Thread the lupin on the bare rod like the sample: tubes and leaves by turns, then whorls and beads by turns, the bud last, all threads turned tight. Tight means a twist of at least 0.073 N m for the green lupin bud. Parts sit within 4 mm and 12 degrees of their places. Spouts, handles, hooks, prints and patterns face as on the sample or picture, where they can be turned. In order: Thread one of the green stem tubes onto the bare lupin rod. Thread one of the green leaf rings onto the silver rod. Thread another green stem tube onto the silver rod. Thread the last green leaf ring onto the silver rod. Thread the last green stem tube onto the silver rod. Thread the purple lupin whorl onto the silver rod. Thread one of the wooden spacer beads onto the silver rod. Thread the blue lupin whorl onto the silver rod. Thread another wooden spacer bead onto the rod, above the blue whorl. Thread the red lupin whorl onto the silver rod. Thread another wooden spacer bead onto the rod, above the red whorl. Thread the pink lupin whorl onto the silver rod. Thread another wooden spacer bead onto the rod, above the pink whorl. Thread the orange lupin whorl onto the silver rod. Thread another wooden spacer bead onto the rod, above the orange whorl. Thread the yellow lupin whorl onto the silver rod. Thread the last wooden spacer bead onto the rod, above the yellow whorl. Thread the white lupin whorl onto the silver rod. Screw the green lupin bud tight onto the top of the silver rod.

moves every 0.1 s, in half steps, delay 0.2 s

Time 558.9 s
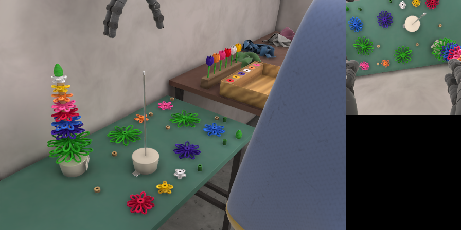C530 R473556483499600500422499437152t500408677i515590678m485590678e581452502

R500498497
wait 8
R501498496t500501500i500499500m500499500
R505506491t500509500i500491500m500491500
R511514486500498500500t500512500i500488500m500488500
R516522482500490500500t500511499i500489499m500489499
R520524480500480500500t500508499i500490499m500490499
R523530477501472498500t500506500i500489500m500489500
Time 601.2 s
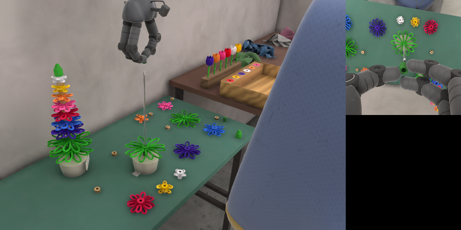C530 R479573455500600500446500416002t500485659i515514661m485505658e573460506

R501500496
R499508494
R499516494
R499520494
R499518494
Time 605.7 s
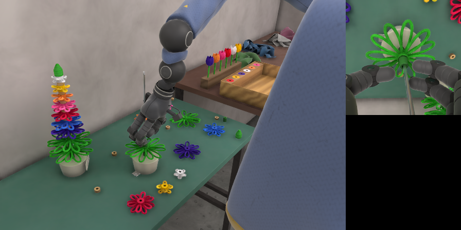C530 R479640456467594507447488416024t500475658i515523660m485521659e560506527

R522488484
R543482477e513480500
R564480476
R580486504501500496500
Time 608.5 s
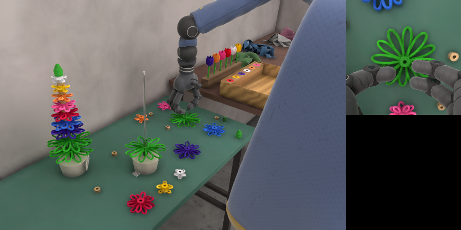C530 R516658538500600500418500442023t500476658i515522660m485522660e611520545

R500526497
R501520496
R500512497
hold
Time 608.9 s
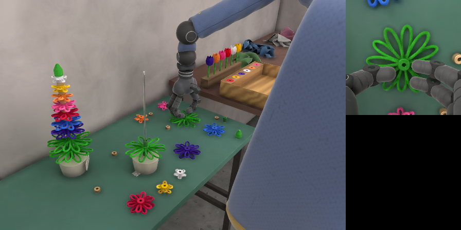C530 R516663538501600500418500442023t500476658i515522660m485522660e609523545

hold
hold
hold
Rt500505500i500495500m500495500
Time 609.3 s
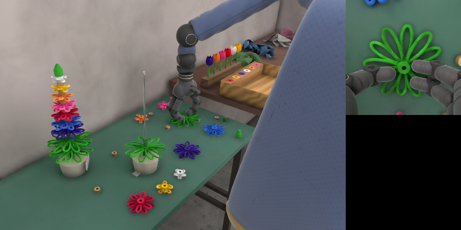C530 R516665538500600500418500442023t500476658i515522660m485522660e609525545

R500498497
Ri500495500m500495500
Rt500503500i500495500m500495500
Rt500497500i500495500m500495500
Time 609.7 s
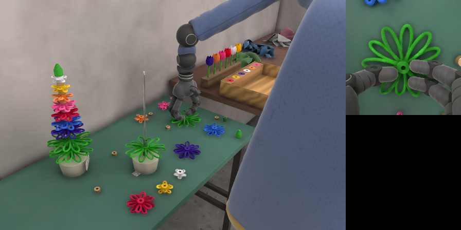C530 R516665538500600500418500442015t500480658i515518660m485518660e609525545

Ri500500499m500495500
Rt500498500i500501499m500495500
Ri500502500m500495500
Rm500495500
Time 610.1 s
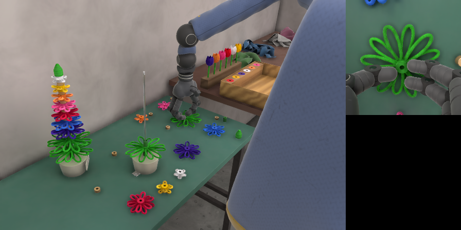C530 R516665538500600500418500442013t500478658i515515660m485512660e609525545

Rt500504499i500498500m500500499
Rt500506498i500496499m500499499
Rt500508497i500494498m500498498
hold
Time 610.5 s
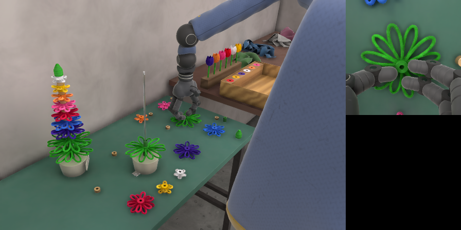C530 R516665538500600500418500442010t500480658i515516660m485508659e609525545

Rm500497499
Ri500493497
hold
hold
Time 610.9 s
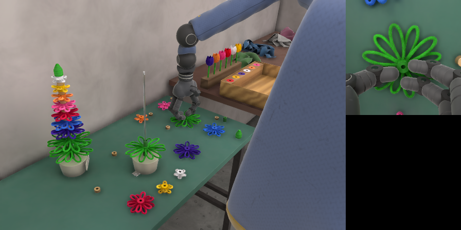C530 R516665538500600500418500442007t500481659i515517660m485506658e609525545

R498486499
R498470499e502480497
R498442496
R498418493
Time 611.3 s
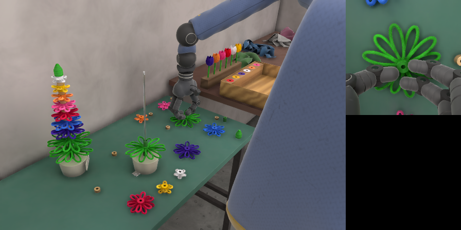C530 R516664538500600500418500442007t500481659i515517661m485505658e609524545

R494402488
R489394484e510444487
R486392476e502438484
R480392470e498442483
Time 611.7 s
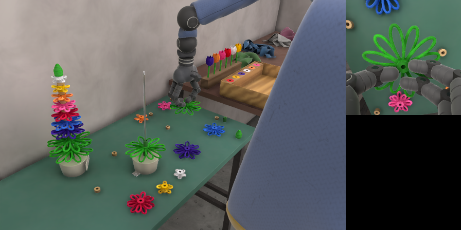C530 R515646536500600500418500442007t500481659i515517661m485505658e612515544

R475394463498496499500e495446484
R473398459498492499500e489446481
R471402452500486500500e479446479
R469408446501482498500e474448478
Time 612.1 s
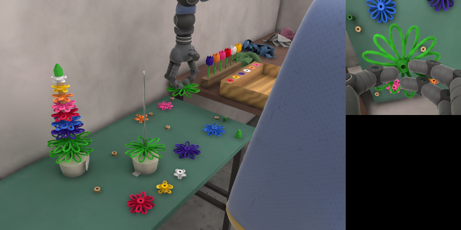C530 R511622530499600500420500441007t500481659i515517661m485505658e613501540

R464410442498480499500e468450476
R460414437498478499500e465444470
R460418434498478499500e461422455
R459422428498480499500e459422451
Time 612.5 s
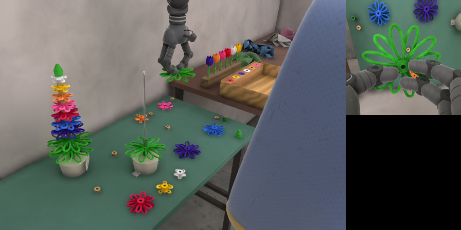C530 R504603518500600500429500430007t500481659i515517661m485505658e608488534

R459426425500480500500e461442459
R459430423500480500500e461458465
R458436420498482499500e458462465
R456438416497486500500e458464465
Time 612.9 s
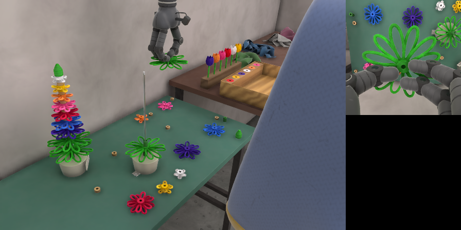C530 R495586502500600501441501420007t500481659i515517661m485505658e599472524

R458444410499492502500
R462454405
R466468400
R468478397498500499500e446484469
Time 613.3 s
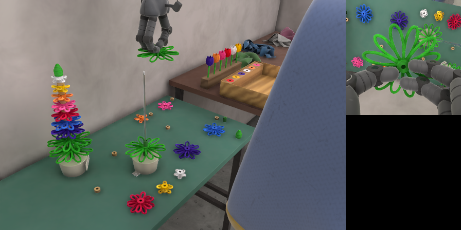C530 R487574483500600501448500415007t500481659i515517661m485505658e590463516

R474490402e449488471
R480498411
R488502437
R494500462
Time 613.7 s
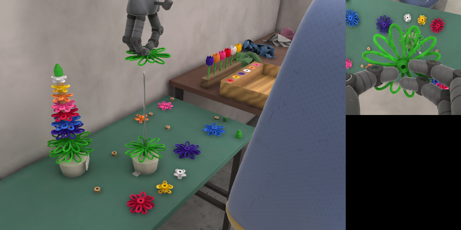C530 R481570462500600501448501415007t500481659i515517661m485505658e578459508

R498500483
hold
R500498497
hold
